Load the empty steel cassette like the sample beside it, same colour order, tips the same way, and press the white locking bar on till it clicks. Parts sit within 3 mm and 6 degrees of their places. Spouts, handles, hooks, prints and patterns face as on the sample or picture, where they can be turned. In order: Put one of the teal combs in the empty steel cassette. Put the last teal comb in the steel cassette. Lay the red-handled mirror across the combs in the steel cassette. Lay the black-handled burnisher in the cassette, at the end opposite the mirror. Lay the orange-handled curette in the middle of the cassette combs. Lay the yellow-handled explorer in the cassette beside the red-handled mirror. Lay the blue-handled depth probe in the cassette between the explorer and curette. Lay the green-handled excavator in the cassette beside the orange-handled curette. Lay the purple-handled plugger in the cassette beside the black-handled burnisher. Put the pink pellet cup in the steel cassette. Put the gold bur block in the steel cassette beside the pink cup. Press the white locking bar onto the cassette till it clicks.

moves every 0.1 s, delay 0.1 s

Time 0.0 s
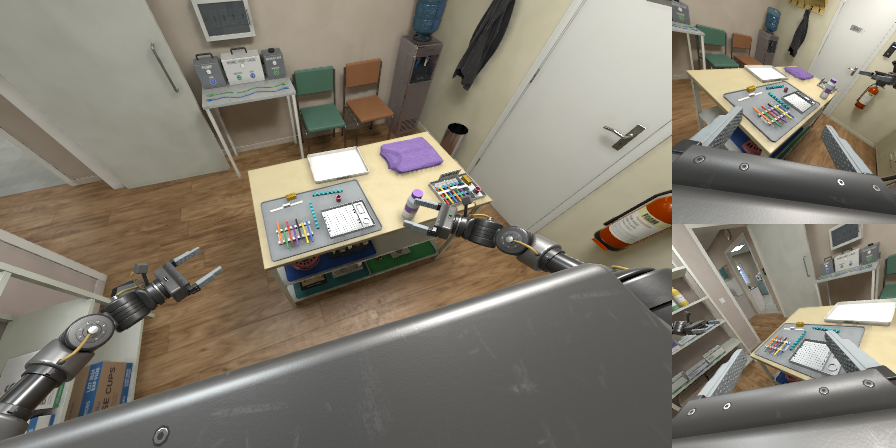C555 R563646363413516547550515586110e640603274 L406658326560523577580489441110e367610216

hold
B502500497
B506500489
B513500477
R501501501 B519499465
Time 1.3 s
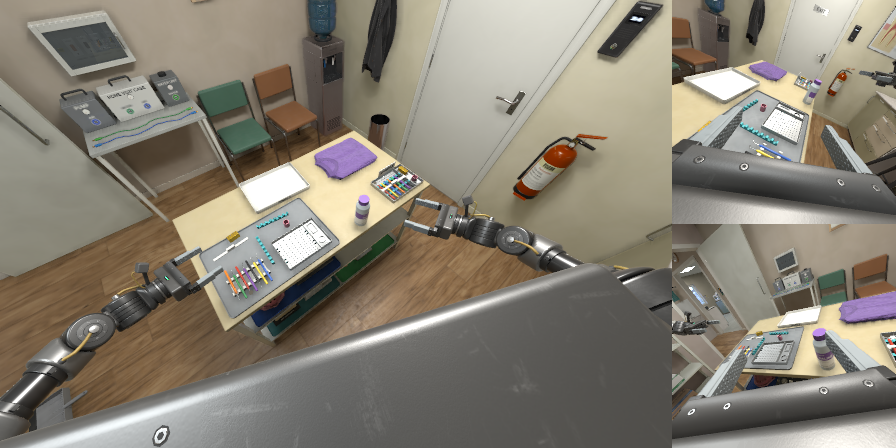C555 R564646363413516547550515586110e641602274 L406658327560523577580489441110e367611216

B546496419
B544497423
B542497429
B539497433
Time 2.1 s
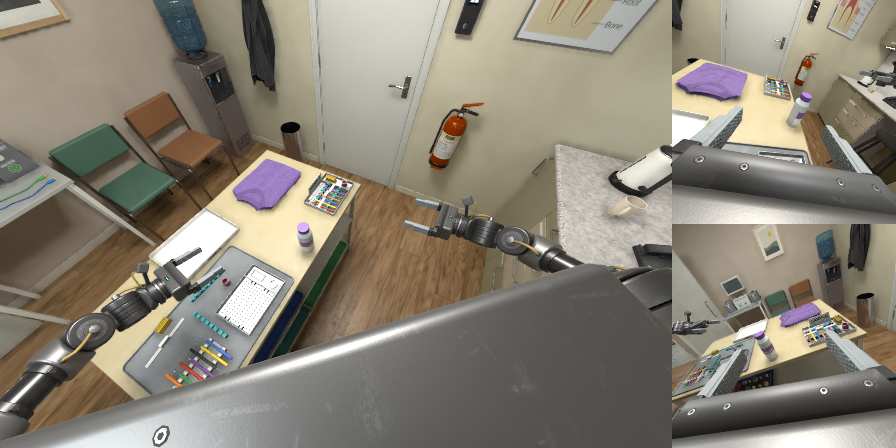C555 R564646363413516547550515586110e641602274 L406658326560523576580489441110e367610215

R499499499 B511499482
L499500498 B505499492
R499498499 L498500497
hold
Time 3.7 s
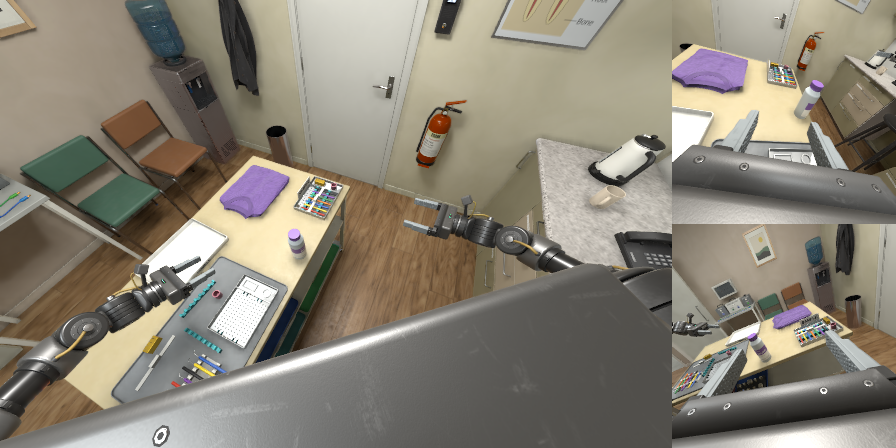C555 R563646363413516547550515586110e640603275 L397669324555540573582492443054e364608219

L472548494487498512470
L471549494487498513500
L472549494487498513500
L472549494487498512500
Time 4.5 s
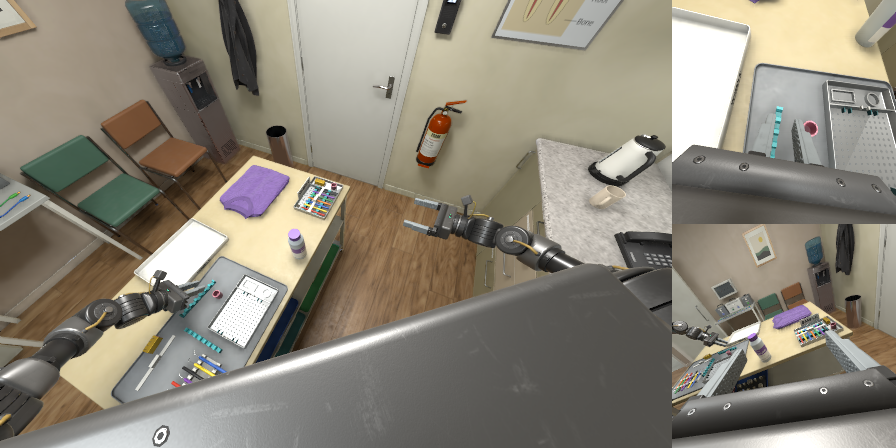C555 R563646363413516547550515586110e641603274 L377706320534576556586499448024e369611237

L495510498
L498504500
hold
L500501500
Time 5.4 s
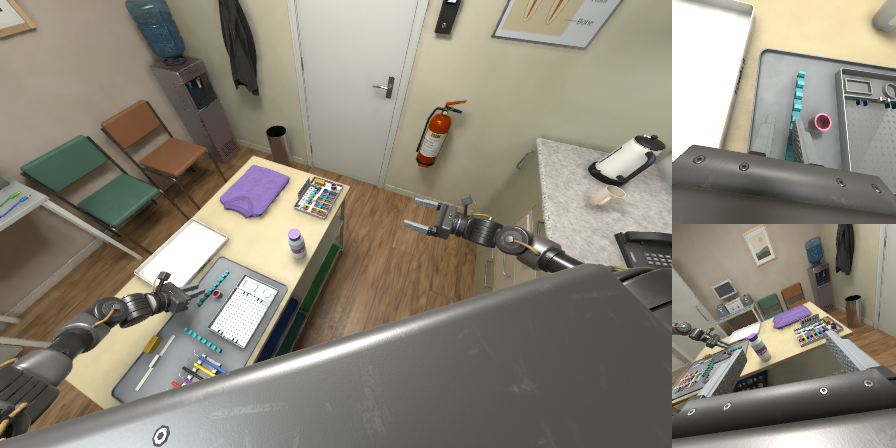C555 R563646363413516547550515586110e640603275 L375709320533577554586500449024e370612239

L515495515499499501500
L523496521
L528499526
L527502525
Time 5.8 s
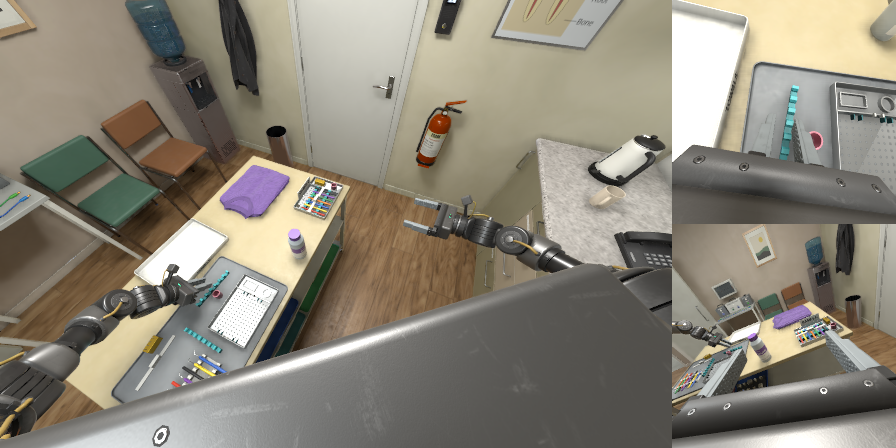C555 R563646363413516547550515586110e641603275 L384708328532578554586500449024e373614243

L519504518
L511504511
L504503504
L501502502
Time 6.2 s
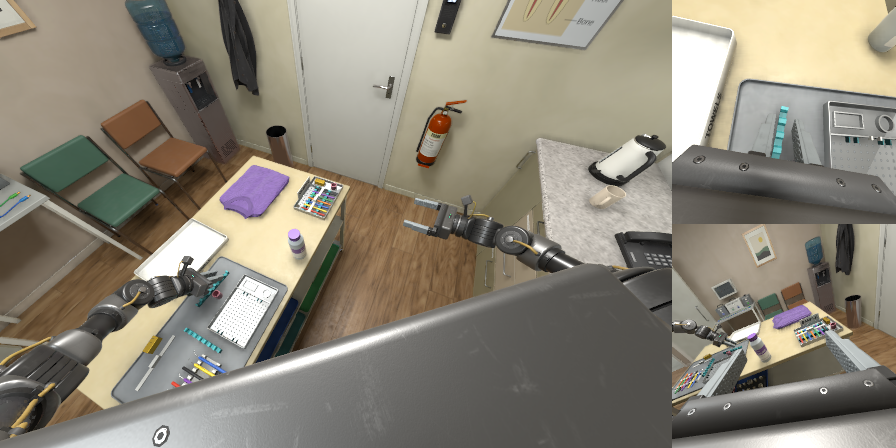C555 R563646363413516547550515586110e640603274 L389709333532578554586500449024e376615247

hold
hold
hold
L501506500
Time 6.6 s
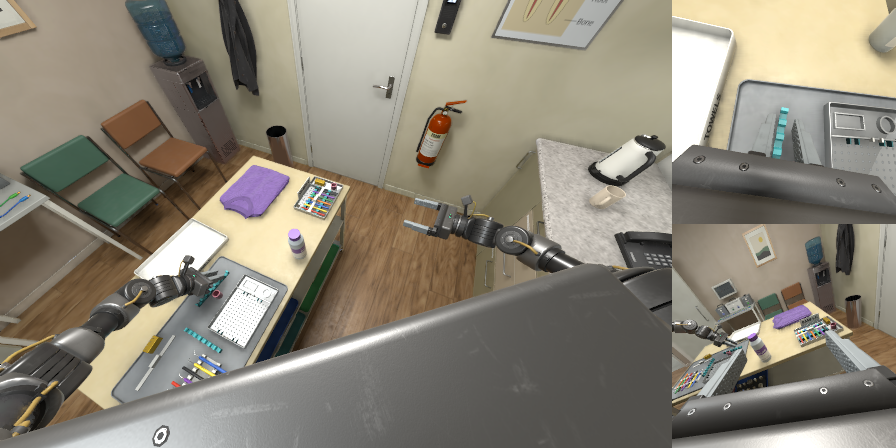C555 R563646363413516547550515586110e640603274 L389709333532578554586500449024e377615248

L500511501
L500516501
L499516501501499500500
L500512500
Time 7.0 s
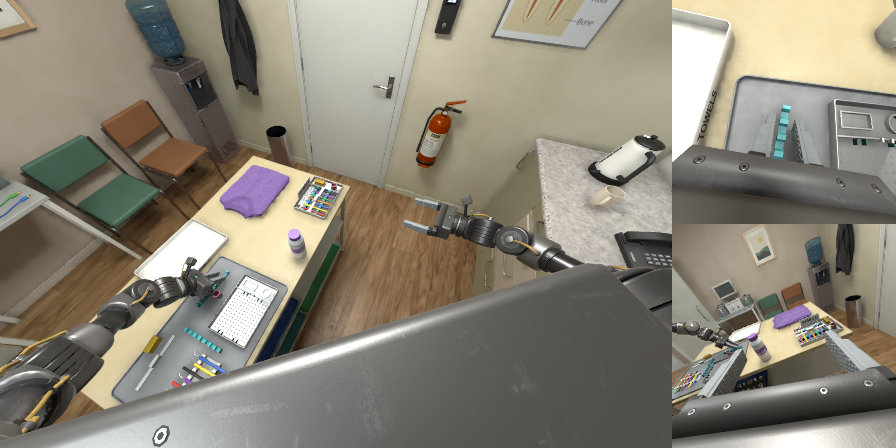C555 R563646363413516547550515586110e641603274 L389715334532578554586500450024e381618252

L500506500
hold
hold
hold
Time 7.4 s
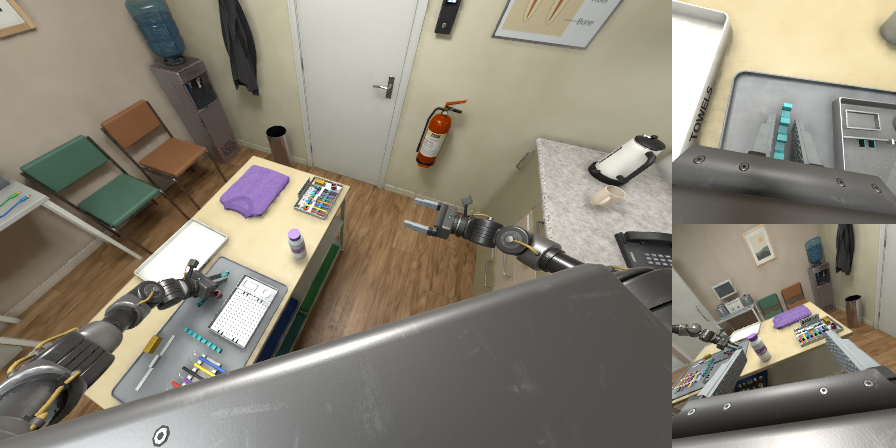C555 R563646363413516547550515586110e641603275 L389716334531578555587500450024e382618253

L500500499500500500476
hold
hold
hold
hold
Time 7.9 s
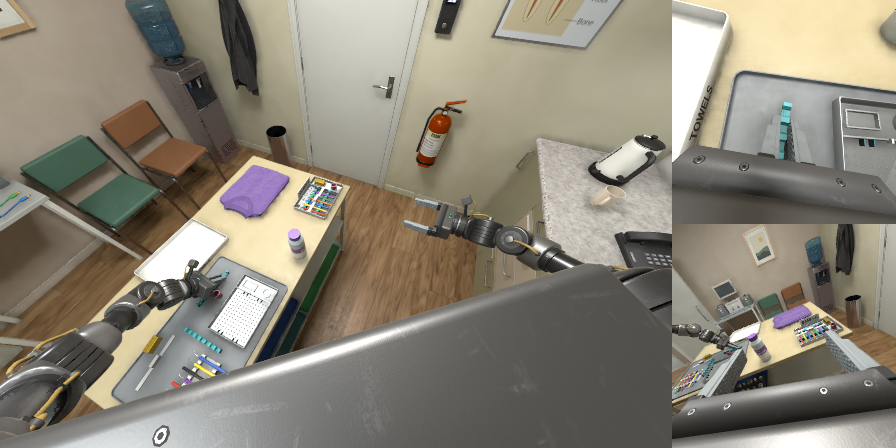C555 R563646363413516547550515586110e640603274 L389717334531578555587500450011e382618253

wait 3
L500496500
L500491500
L501480498e487496483
L506471495
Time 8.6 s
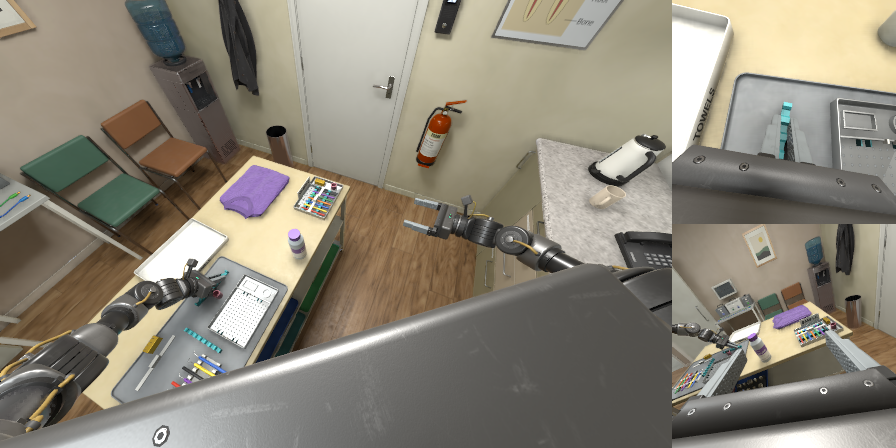C555 R563646363413516547550515586110e640603274 L389713333531578555587500450011e379617249

L516472485501498499500
L527479476502496499500
L535490469502495498500
L538497467502495498500
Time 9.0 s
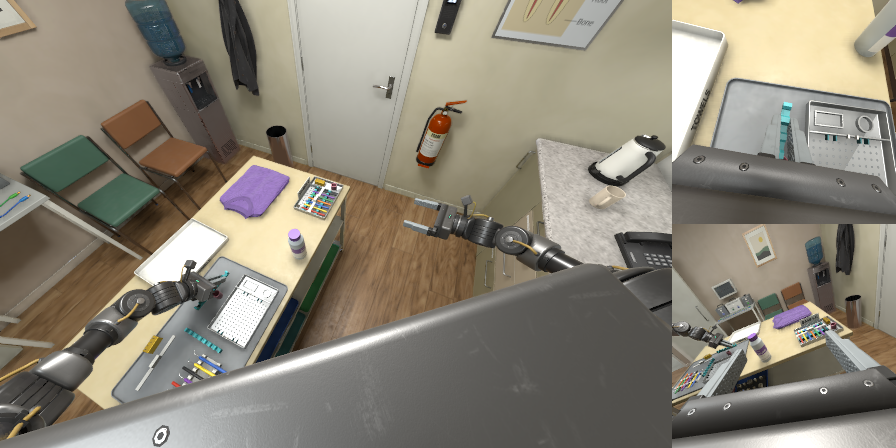C555 R563646363413516547550515586110e641603275 L399704325529577557589500454011e374617233

L537504469502496498500
L534508471502496499500
L525509480502497499500
L515509487
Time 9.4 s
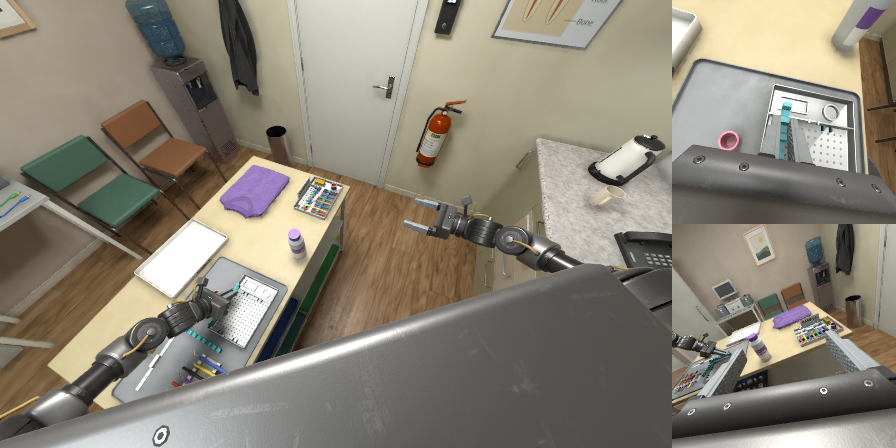C555 R563646363413516547550515586110e640603275 L412707314527574561591500459011e377621221

L506506495
hold
L500501500
hold
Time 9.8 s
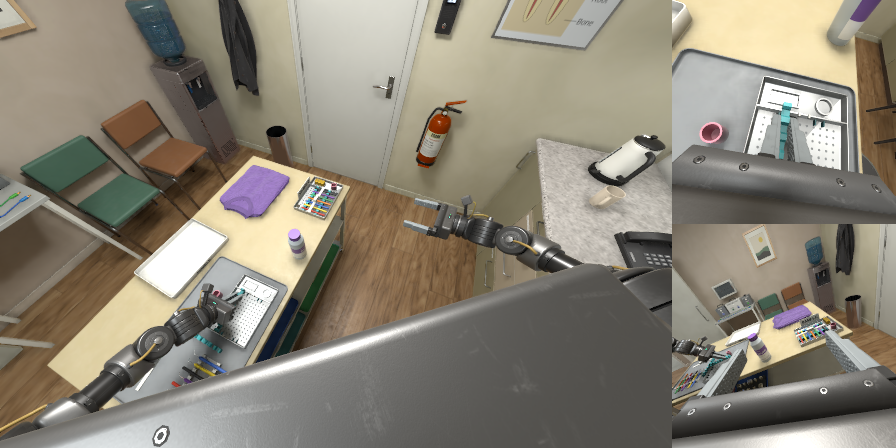C555 R563646363413516547550515586110e640603274 L413708313528574561591500459011e378622220

hold
L500500500
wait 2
L500501499500499500500
L501503498
L501504498500499501500
L500505499
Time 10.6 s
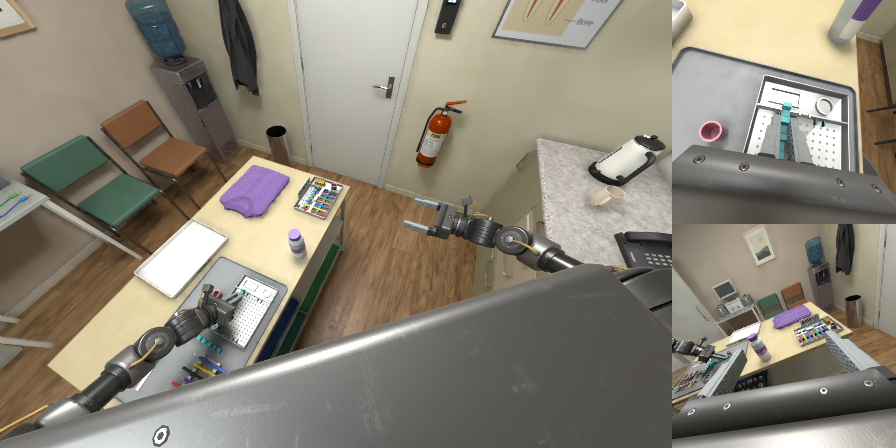C555 R563646363413516547550515586110e640603274 L414709312527574561592500460011e379623219

L500505499
L499504498
L499503498
L499503498499500500500
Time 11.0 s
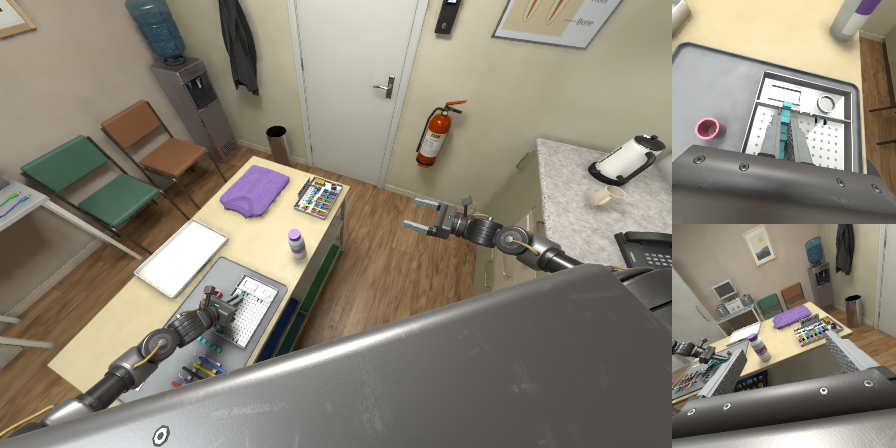C555 R563646363413516547550515586110e640603274 L413711312526574562592500460011e380623219

L500504499
L500506499498500501500
L500507500497500501500
L500506500497500501500
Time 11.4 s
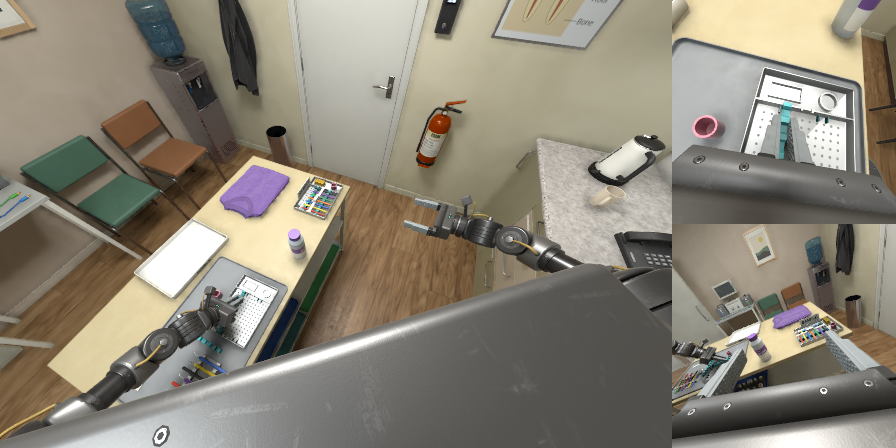C555 R563646363413516547550515586110e640603274 L413713312526576560592500460011e380624221

L500506500498500501500
L500504500
L500503500
L500502500
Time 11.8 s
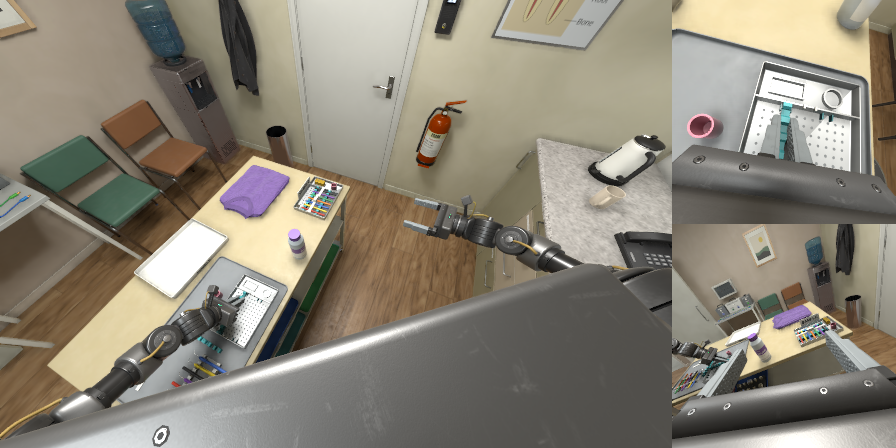C555 R563646363413516547550515586110e640603274 L413715312525578558592500460011e381624222

L500502500
L500502500
L500501500500500500510
hold
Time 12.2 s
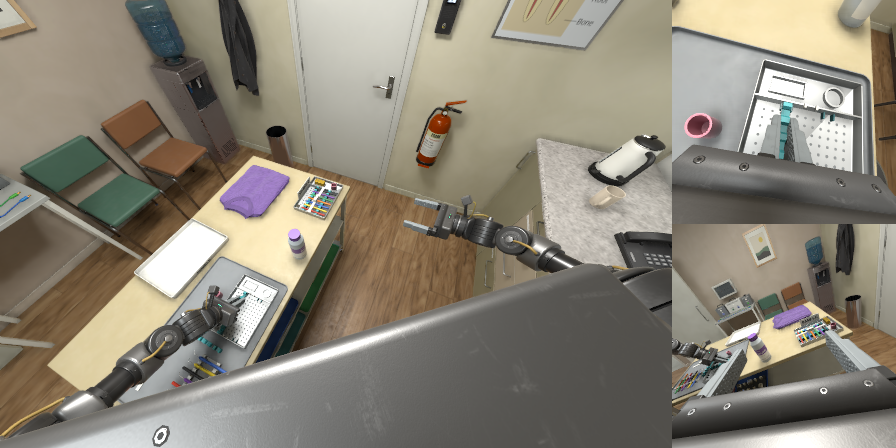C555 R563646363413516547550515586110e640603275 L413716312525578558592500460011e382625222

hold
hold
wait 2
L500497500
L500493500
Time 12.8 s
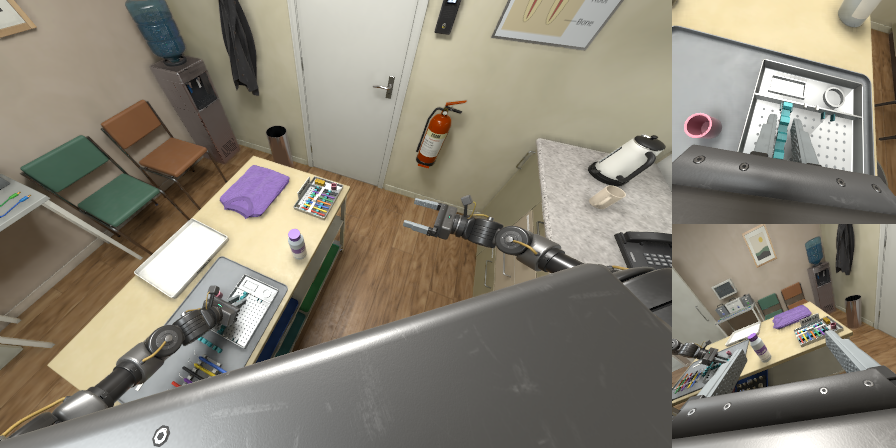C555 R563646363413516547550515586110e640603275 L413716312525578558592500460021e381625222

L500487500
L499483499500498500500
L493483493499490500500
L485485485499480500503
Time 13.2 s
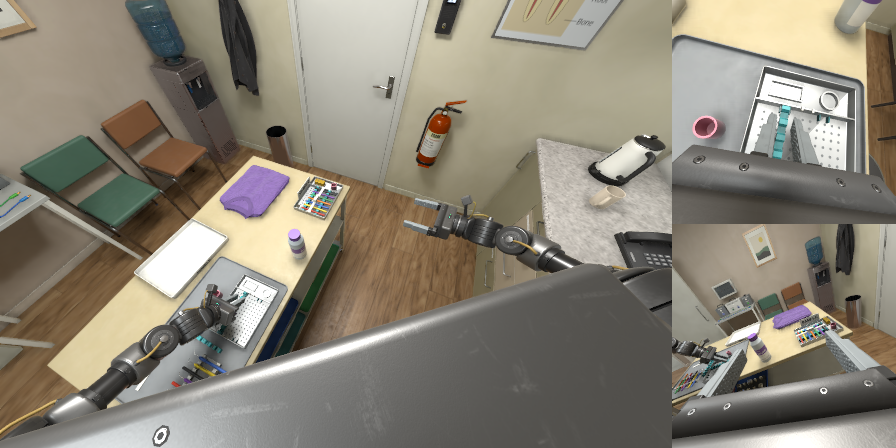C555 R563646363413516547550515586110e640603274 L413710311523578559593501462021e379622219

L479489478499471500500
L475492475499466500500e512505462
L474495474499464500500
L474497474499463500500
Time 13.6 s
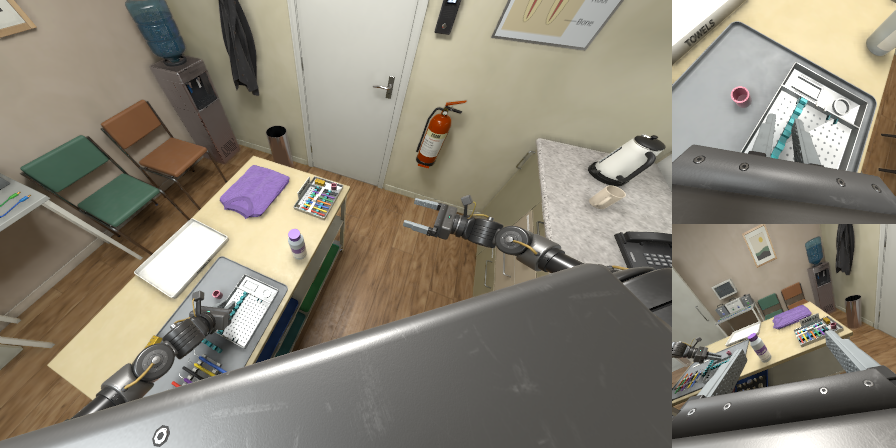C555 R563646363413516547550515586110e641603275 L404706303499579562600500502024e382623205

L473499474499462500500
L473501473499462500500
L472502472499462500500
L473504472499462500500
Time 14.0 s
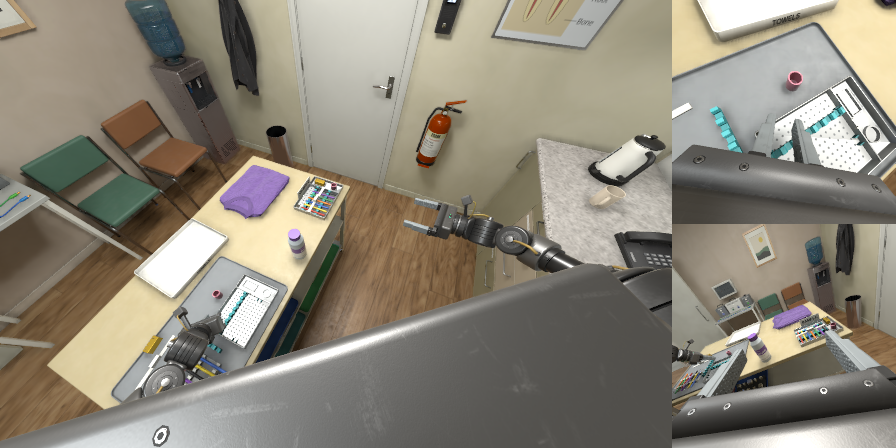C555 R563646363413516547550515586110e640603274 L393705292469580552586499552024e391628197

L474506473499463500500
L476509475498466500500e527516506
L482509482499475500500
L489509490499485500500
